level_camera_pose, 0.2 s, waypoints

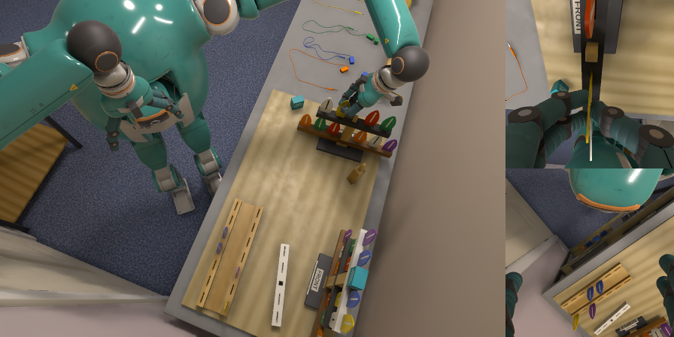R -229 605 337, 0 100 0, 82 0 57, 126, tips 0 -75 146, 12 74 147, -12 74 147. L 248 768 489, -31 94 17, -37 4 -93, 0, tips 0 7 145, 12 -7 146, -12 -6 146. Base. Camera 985, -1 93 37, 100 1 0
R443651334500600500582500557126t500500500i500500500m500500500 L562692372469594517463504407000t500500500i500500500m500500500 B500500500

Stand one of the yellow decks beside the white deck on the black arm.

R443651334501600500582499557126 L562693372470594517463505407000t500489494i500510496m500510495
